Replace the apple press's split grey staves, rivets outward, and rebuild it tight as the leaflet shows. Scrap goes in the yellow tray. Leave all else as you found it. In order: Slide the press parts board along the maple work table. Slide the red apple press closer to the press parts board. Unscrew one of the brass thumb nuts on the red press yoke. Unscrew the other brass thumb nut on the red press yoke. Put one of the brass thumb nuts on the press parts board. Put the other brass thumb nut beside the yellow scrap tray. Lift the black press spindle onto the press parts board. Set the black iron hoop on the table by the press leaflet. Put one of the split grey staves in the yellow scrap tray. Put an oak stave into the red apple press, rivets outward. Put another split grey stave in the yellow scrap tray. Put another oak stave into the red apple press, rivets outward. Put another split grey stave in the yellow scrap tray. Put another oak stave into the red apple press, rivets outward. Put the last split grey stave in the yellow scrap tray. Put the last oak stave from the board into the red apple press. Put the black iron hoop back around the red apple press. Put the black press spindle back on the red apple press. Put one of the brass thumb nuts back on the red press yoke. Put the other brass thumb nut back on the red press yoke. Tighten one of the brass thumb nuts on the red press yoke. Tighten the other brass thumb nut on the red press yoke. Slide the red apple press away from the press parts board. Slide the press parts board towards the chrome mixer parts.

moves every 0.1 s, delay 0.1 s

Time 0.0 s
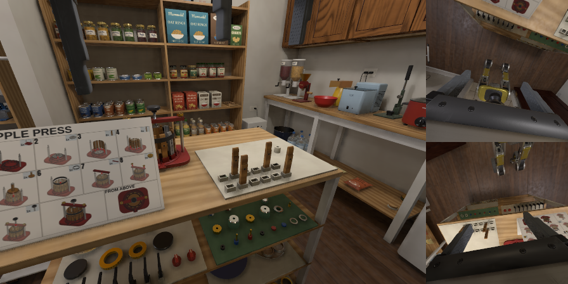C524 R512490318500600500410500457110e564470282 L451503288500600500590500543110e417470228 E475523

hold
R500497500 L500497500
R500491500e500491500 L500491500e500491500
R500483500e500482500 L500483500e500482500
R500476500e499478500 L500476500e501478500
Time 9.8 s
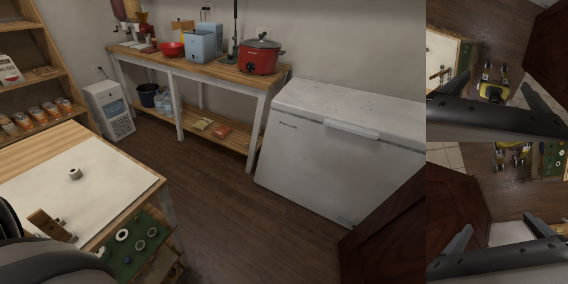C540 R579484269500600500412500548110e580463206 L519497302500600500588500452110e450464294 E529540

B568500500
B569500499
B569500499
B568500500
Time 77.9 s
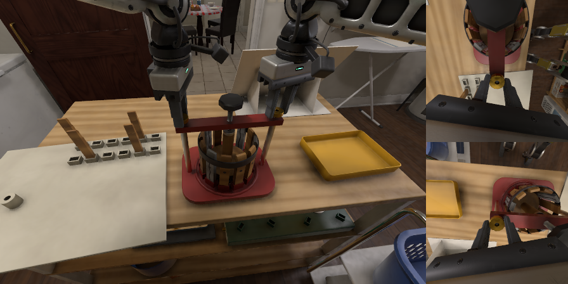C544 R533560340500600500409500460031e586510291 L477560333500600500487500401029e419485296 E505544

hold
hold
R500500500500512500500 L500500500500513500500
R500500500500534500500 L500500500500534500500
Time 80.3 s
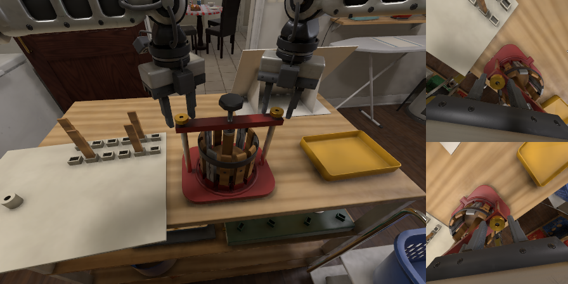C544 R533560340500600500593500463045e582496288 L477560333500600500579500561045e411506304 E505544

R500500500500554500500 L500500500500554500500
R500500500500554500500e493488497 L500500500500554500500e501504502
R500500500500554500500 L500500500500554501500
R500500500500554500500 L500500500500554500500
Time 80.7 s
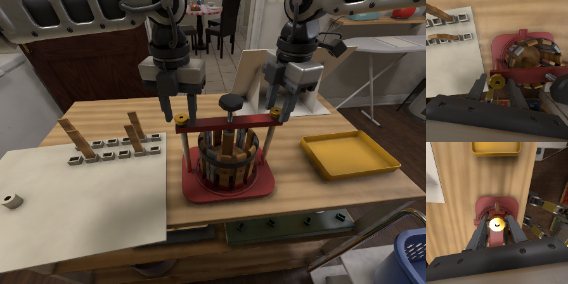C544 R533560340500600500527500404045e580492286 L477560333500600500596500473045e411509305 E505544

R500500500500542500500 L500501500500542500500
R500500500500520500500 L500501500500520500500
hold
hold
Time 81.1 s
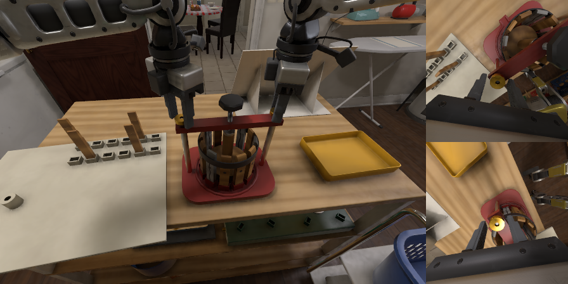C544 R533560340500600500478500402045e577488285 L477560333500600500572500431045e411511305 E505544

R500500500500499500460 L500500500500499500460
R500500500500499500460 L500500500500499500460
R500500500500500500460 L500500500500500500470
hold
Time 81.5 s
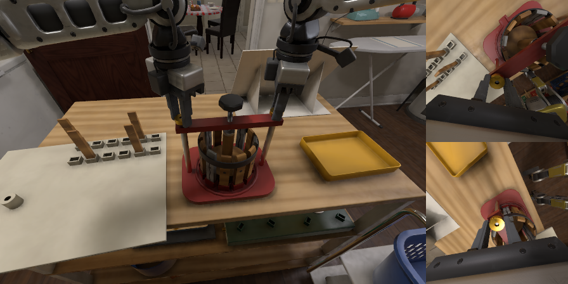C544 R533560340500600500479500402031e577488285 L477560333500600500573500431030e411511305 E505544

R500500500500488500500 L500500500500488500500
R500500500500466500500 L500500500500466500500e501492498
R500500500500451500500 L499499500500451500500
R500500500500446500500 L499499501500446500500
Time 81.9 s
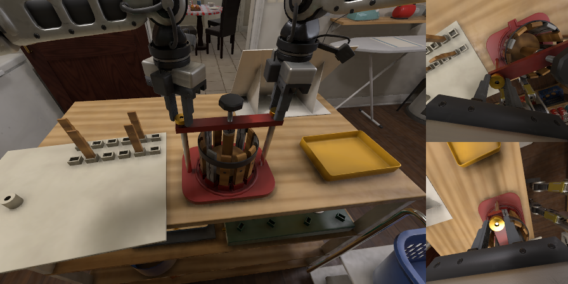C544 R533560340500600500513500401031e579490286 L477560333500600500591500459030e411510305 E505544

R500500500500446500500 L499499501500446500500
R500500500500446500500e504507503 L499499501500446500500
R500500501500446500500 L499499501500446500500
R500500501500446500500 L499500501500446500500
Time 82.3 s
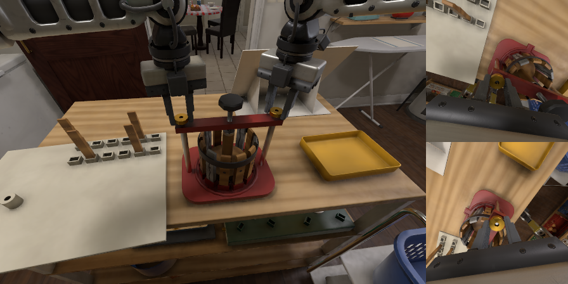C544 R533560340500600500575500434031e581494287 L477560333500600500596500529030e411507304 E505544

R500500501500446500500 L499500500500446501500e501491497
R500500501500446500500 L498500500500446501500
R500500501500446500500 L498500500500446500500
R499500501500446500500 L498500500500445500500
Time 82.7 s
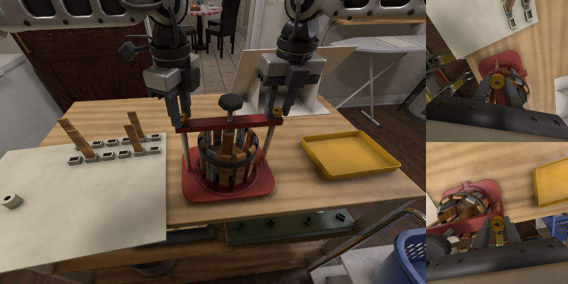C544 R533560340500600500598500520031e583499288 L477560333500600500534500594030e412504303 E505544

R499500501501446500500e502505501 L498500500500445500500e502490497
R499500501501446500500 L500499500500446500500
R499500501500446500500 L499499500500446500500
R499500501500446500500 L499499500500446500500
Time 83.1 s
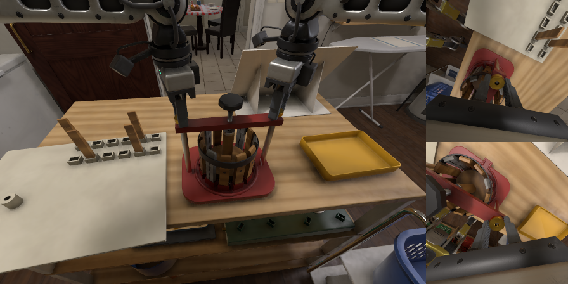C544 R533560340500600500552500585031e584502289 L477560333500600500454500589029e412501302 E505544

R499500501500446500500 L499499500500446500500e504489497
R499500500500446500500 L499499500500446500500
R499500500500446501500 L499499500500446500500
R499500500500446501500e501504501 L499500500500446500500
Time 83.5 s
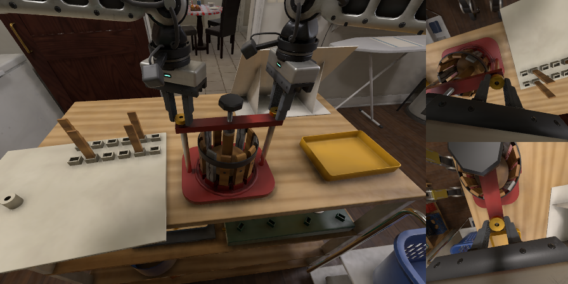C544 R533560340500600500473500596031e585505290 L477560333500600500404500527029e413497301 E505544

R499500500500446500500 L499500500500446500500e505488495
R499500500500446500500 L499500500500446500500
R499500500500446500500 L499500500500446500500
R499500500500446500500 L499500500500446500500
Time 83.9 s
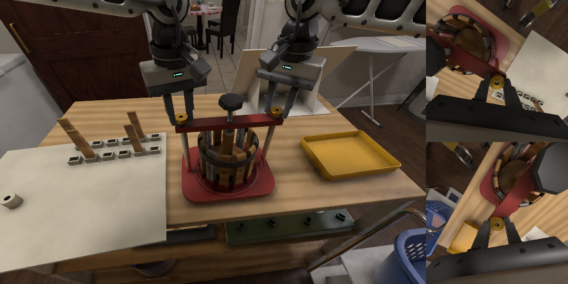C544 R533559340500600500411500546031e585507291 L477560333500600500415500448029e415492299 E505544

R499500500500446501500 L499500500500446500500
R499500500500446500500e501503500 L499500500500446500500e507486493
R499500500500458500500 L498500500500458500500
R500500500500480500500 L498500500500480500500
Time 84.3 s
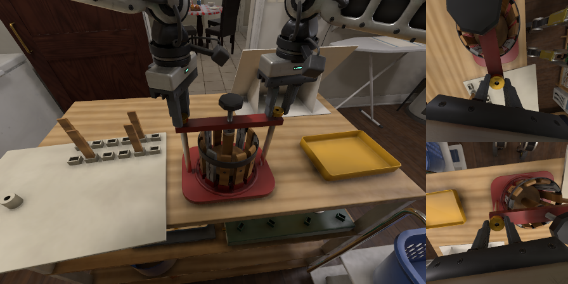C544 R533559340500600500405500469031e586510291 L478559333500600500477500403029e418487297 E505544

R500500500500495500500
hold
hold
R500500500500500500514 L498500500500500500516
hold
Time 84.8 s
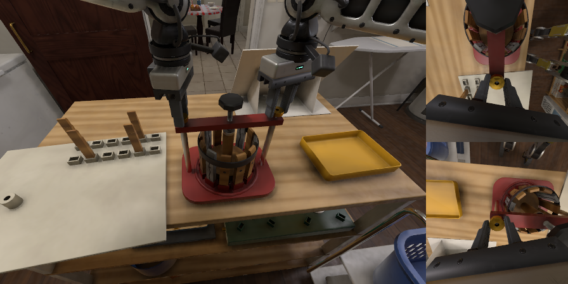C544 R533559340500600500409500460031e586510291 L478559333500600500487500401029e418486296 E505544

hold
hold
R500500500500512500500 L501500500500513500500
R499500500500534500500 L501500500500534500500
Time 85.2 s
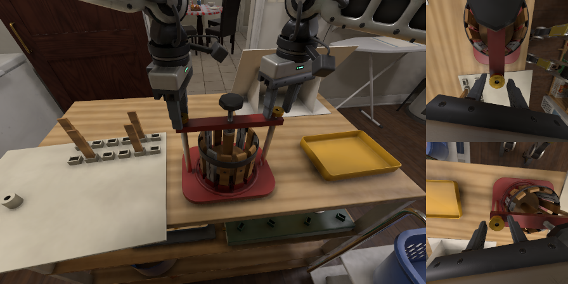C544 R533559340500600500409500460045e586510291 L477559333500600500487500401045e418486296 E505544

R499500500500549500500 L500500500500549500500
R500500500500554500500e500493498 L500500500500554500500
R500500500500554500500 L500500500500554500500
R500500500500554500500 L500500500500554500500
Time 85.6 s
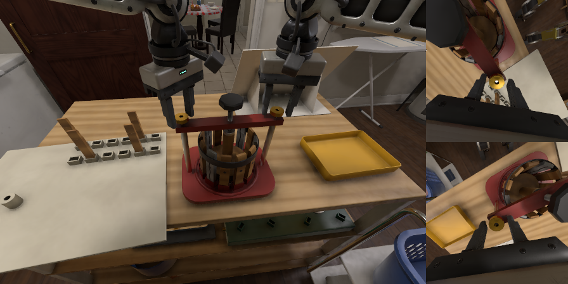C544 R533560340500600500403500523045e586508291 L477559333500600500430500429045e416490298 E505544

R500500500500554500500 L500500500500554500500
R500499500500554500500 L500500500500553500500e497508503
R500500499500554500500e500492497 L500500500500553500500
R500500500500554500500 L500500500500554500500
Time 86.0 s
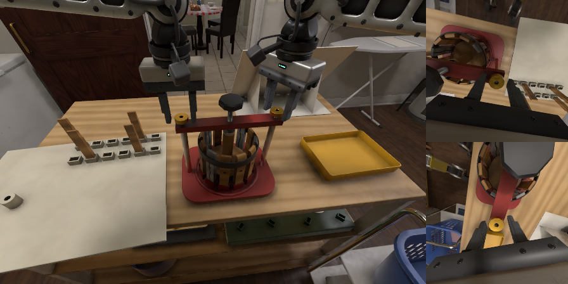C544 R533559340500600500450500587045e585506290 L477559333500600500400500502045e414495300 E505544

R500500500500554500500 L500500500500554500500
R500500500500554500500 L500500500500554500500
R500500500500553500500e498491497 L500500500500554500500e498507502
R500500500500554500500 L500500500500554500500
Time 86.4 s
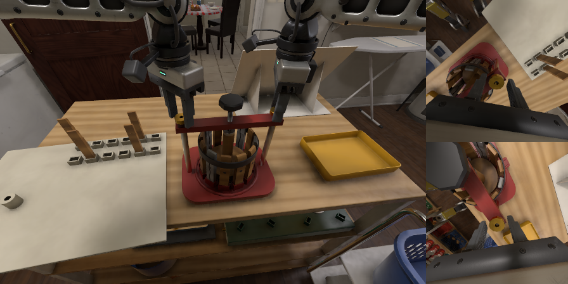C544 R533560340500600500530500595045e585504290 L477560333500600500434500575045e413500302 E505544

R500500500501554500500 L500500500500554500500
R500500500500554500500 L500500500500554500500
R500500500500554500500 L500500500500554500500e499506502
R500499500500554500500 L500500500500554500500
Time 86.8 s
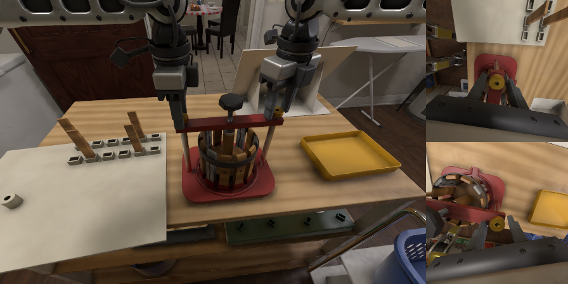C544 R533560340500600500590500543045e584500289 L477559333500600500510500600045e412503303 E505544

R500500500500554500500e495489497 L500500500500554500500
R500500500500554500500 L500501500499554500500
R500500500500554500500 L500500500500554500500
R500500500500553500500 L500500500500554500500e501504502
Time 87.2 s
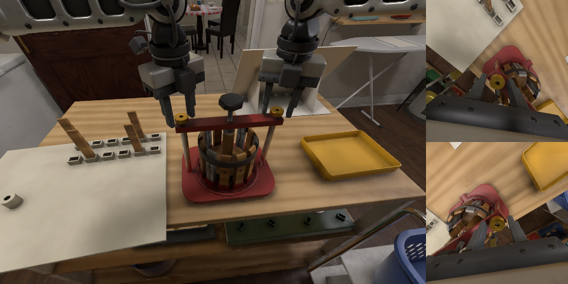C544 R533559340500600500593500463045e582496287 L477559333500600500580500560045e411506304 E505544

R500500500500553500500 L500500500500554501500
R500500500500554500500 L500500500500554501500
R500500500499554500500 L500500500500554500500
R500500500499554500500 L500500500500553500500
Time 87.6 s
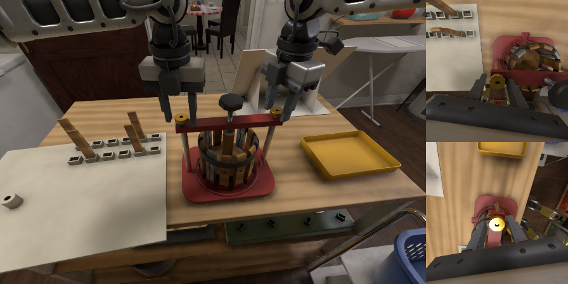C544 R533560340500600500537500407045e580492286 L477559333499600500598501483045e411509305 E505544

R500500500500542500500e493490497 L500501500500541500500e500502501
R500499500500520500500 L500500500500520500500
hold
R500500500500500500500
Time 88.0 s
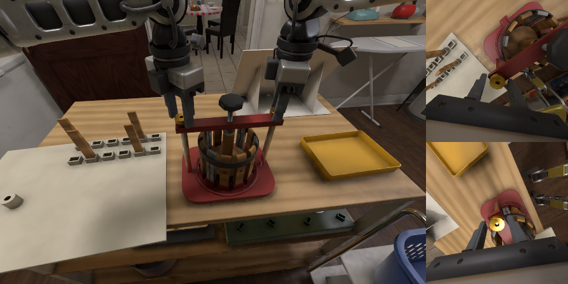C544 R533560340500600500479500402045e577489285 L477560333500600500573500432045e411511305 E505544

R500501500500500500460 L500500500500500500460
R500500500500500500460 L500500500500500500460
R500500500500499500460 L500500500500500500464
hold
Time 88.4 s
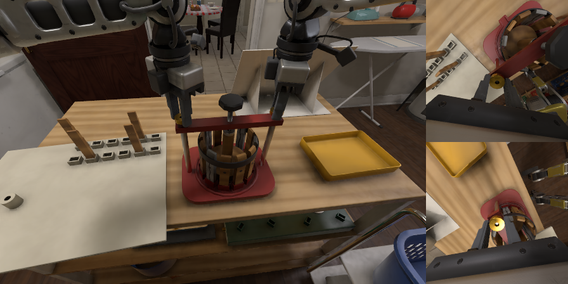C544 R533560340500600500478500402030e577489285 L477560333500600500572500431030e411511305 E505544

R500500500500488500500 L500500500500487500500
R500500500500466500500 L500500500500466500500
R500500500500451500500 L500500501500451500500
R500500500500447500500 L499500501500446500500
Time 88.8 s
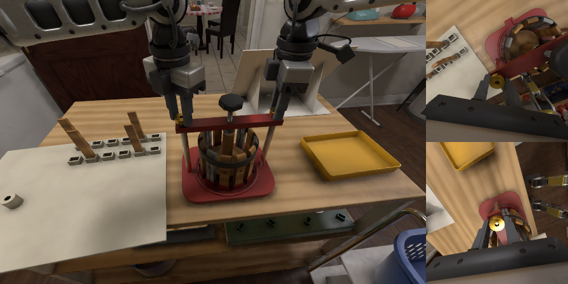C544 R533560340500600500503500400030e578490286 L477560333500600500587500450030e411510305 E505544

R500499500500446500500 L499500501500446500500e500491497
R500499500500446500500 L499500501500446500500
R500499500500446500500e505507502 L499499501500446500500
R500499501500446500500 L499499501500446500500
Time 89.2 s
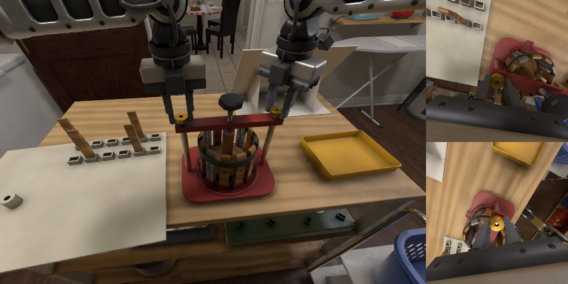C544 R533559340500600500575500434029e581495287 L477559333500600500596500529030e411507304 E505544

R500499501500446501500 L499499501501446501500
R500499501500446501500 L498499501500446501500
R500499501500446500500 L498499500500445500500e500491496
R499499501500446500500e502506501 L499499500501445500500
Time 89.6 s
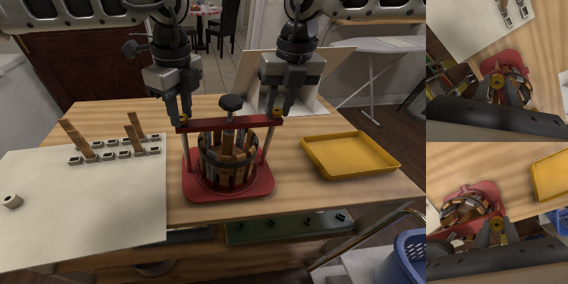C544 R533560340500600500600500510029e583499289 L477560333500600500544500590030e412505304 E505544

R499499501500446501500 L499499500500446500500
R499499501500446501500 L499499500500446500500
R499499501500446501500 L500499500500446500500
R499499500500446501500e502505501 L499499500500446500500e502489496
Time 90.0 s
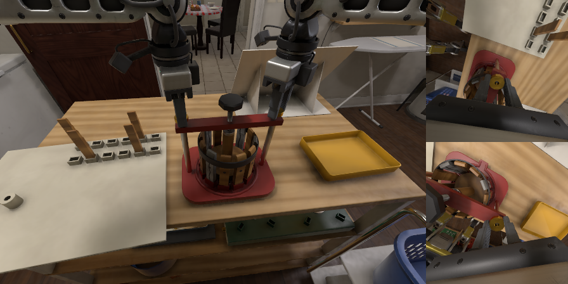C544 R533559340500600500561500579029e584502289 L477559333500600500463500593029e412501302 E505544

R499499500500446501500 L499499500500446500500
R499499500500446500500 L499499500500446500500
R499499500500446500500 L499499500500446500500
R499498500500446500500 L499499500500446500500
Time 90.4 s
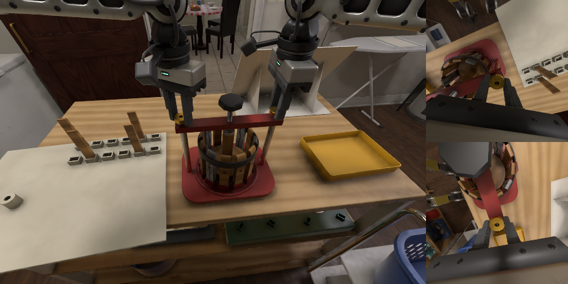C544 R533559340500600500483500599029e585505290 L477559333500600500407500537029e413497301 E505544

R499498500500446500500e500503501 L499499500500446500500e505487495
R499498500500446500500 L499499500500446501500
R499500500500446500500 L499499500500446501500
R500501500499446500500 L499500500500446500500
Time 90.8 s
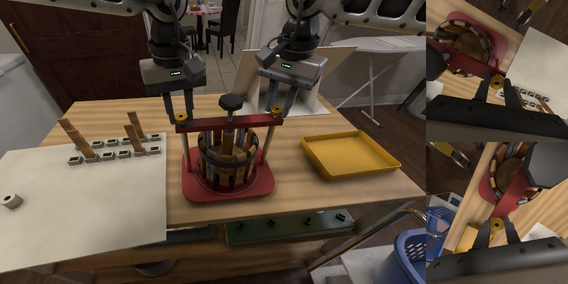C544 R533559340500600501416500555029e586507290 L477559333500600500410500457029e415492299 E505544

R500500500499446500500 L499500500500446500500
R499499500500446500500 L499499500500446501500
R499500500501459500500e500500500 L499499500500459501500e507488495
R500500500500480500500 L499500500500480500500
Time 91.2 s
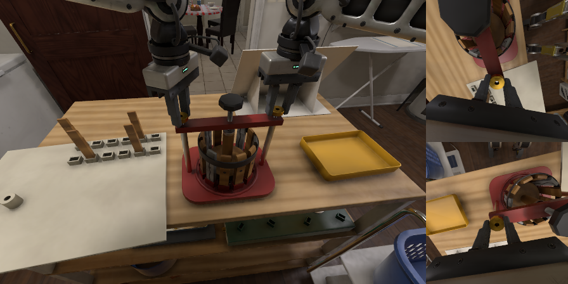C544 R533559340500600500403499476029e586510291 L477559333500600500470500405029e417488297 E505544

hold
hold
hold
R500498500 L499498500
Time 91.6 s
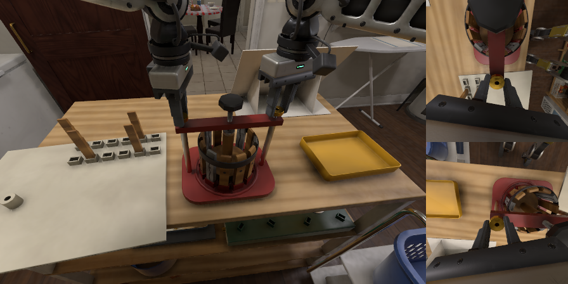C544 R533559340500600500409499459029e586510291 L477559333500600500488500401029e418486296 E505544

R500495500 L499495500
R499491500 L499491500
R500488499 L499488499
R504488497500502500500 L496488498500501500500
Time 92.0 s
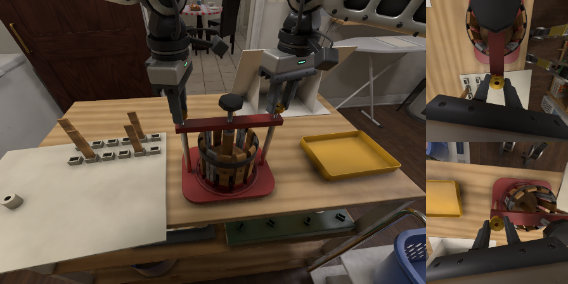C544 R533556340500600500409499459029e586509291 L477556333500600500487500401029e418485296 E505544

R510490494500504500500 L491490495500503500500
R522496487500508500500 L479495487500507500500
R533503481500513500500 L468502481500511500500
R537514479500517500500 L463512478500514500500
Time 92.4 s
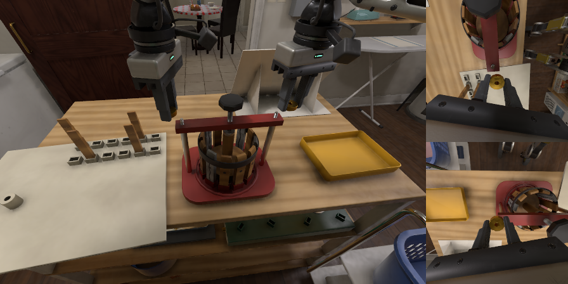C544 R540553336500600500405500468029e590508288 L470553329500600500480500402029e412484292 E505544

R534526481500518499500 L465522479499515501500
R526540485499519499500 L472535484499516501500e470525495
R519549490499519500500 L480547489500516500500e478532503
R515554492500519500500 L485553492500516500500e482538507
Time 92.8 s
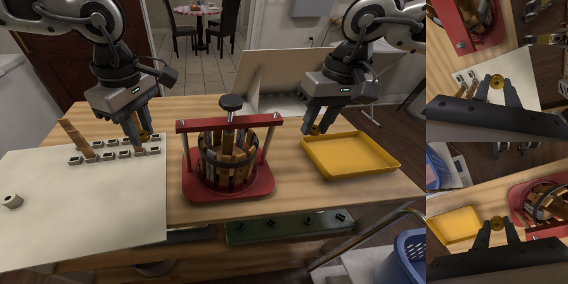C544 R553567328500600500400500496029e604513279 L457566321500600500458500409029e397491287 E505544

R514555492500519500500 L486554493500516500500e485540507
R514555492500519500500 L487554492500515500500e488536505
R513554492500518500500 L487554492500515500500e489536503
R512551493500514500500 L489550493500512500500e491534502
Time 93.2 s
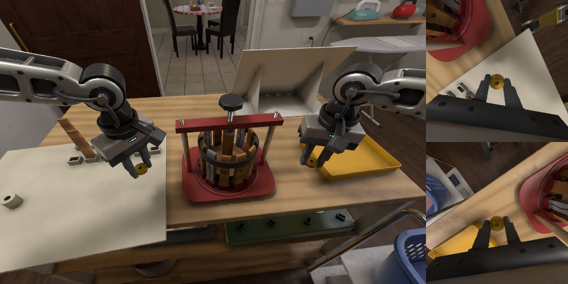C544 R560592325500600500403500525029e609523275 L451590318500600500437500422029e390508290 E505544

R510546495501510500500 L491545495501508500500e494530501
R506534496501506500500 L494534497501504500500e496525500
R503522498 L497522498500502500500
R501512500 L499511500
